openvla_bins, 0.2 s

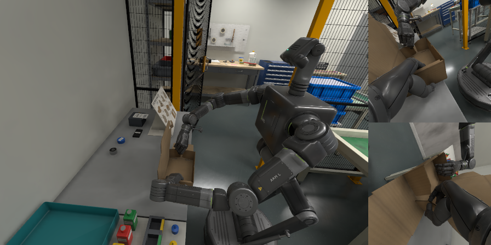R -41 189 1026, -51 77 38, 12 50 -86, 0, tips 17 36 106, 19 50 108, 7 45 63, -10 43 56, -22 42 51. L -14 334 830, 28 74 62, -13 67 -73, 16, tips 15 -33 123, 19 -65 124, 4 -64 124, -12 -63 121, -27 -65 109. Base. Camera 1523, 5 -87 -49

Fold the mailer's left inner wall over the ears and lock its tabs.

128 128 128 128 128 128 1 128 128 128 128 128 128 128 128 128 128 128 128 128 128 128 128 128 128 128 128 128 63 128 129 128 129 128 128 128 128 128 128 128 128 127 125 128 128 128 128
